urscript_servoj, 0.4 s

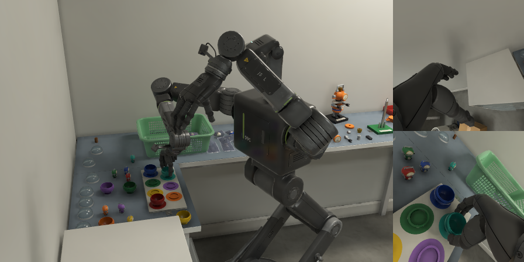R joints 95 61 -119 136 -114 107 -6, 282 -335 44, 0 0 -100, -11 -99 0, 49, tips 15 14 124, 24 78 126, 6 79 125, -10 42 56, -22 42 51. L joints 129 36 -73 81 86 -105 44, 484 198 516, 0 0 -100, -100 0 0, 96, tips 15 12 123, 21 -106 124, 4 -106 125, -13 -107 122, -28 -104 102. Torso joints 272. Base. Camera 1013 1034 952, -49 -76 -42, -84 54 0
servoj([1.6666, 1.0642, -2.0847, 2.3721, -1.9810, 1.8740, -0.1003]) # right
rq_move(125) # right
set_thumb([0.015, 0.014, 0.124]) # right
set_index([0.024, 0.078, 0.126]) # right
set_middle([0.006, 0.079, 0.125]) # right
set_ring([-0.010, 0.042, 0.056]) # right
set_little([-0.022, 0.042, 0.051]) # right
servoj([2.2453, 0.6362, -1.2759, 1.4160, 1.5047, -1.8408, 0.7701]) # left
rq_move(0) # left
set_thumb([0.015, 0.012, 0.123]) # left
set_index([0.021, -0.106, 0.124]) # left
set_middle([0.004, -0.106, 0.125]) # left
set_ring([-0.013, -0.107, 0.122]) # left
set_little([-0.028, -0.104, 0.102]) # left
set_torso([0.272])
set_base([0.000, 0.000, 0.0000])

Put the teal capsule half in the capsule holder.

servoj([1.6624, 1.0639, -2.0868, 2.3723, -1.9855, 1.8716, -0.0980]) # right
rq_move(165) # right
set_thumb([0.016, 0.030, 0.122]) # right
set_index([0.024, 0.071, 0.125]) # right
set_middle([0.006, 0.071, 0.124]) # right
set_little([-0.021, 0.042, 0.051]) # right
